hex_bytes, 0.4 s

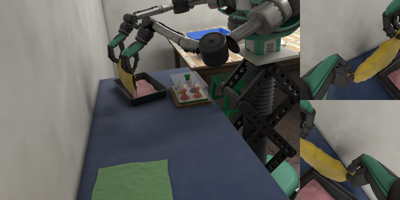R -212 386 1287, -2 100 -5, -87 -4 -49, 1, tips 16 41 122, 21 56 124, 4 57 124, -12 54 121, -27 56 109. L -130 383 1103, -3 100 3, 96 2 28, 1, tips 15 -38 123, 21 -52 125, 4 -55 124, -13 -49 122, -28 -51 109. Base. Camera 608, -5 44 90, 99 11 0

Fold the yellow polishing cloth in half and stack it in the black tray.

800800800800800800FFF800800800800800800800800800800800800800800800800800800800800800FFF80080080080080080080080080080080080080080080080D3BA7FF
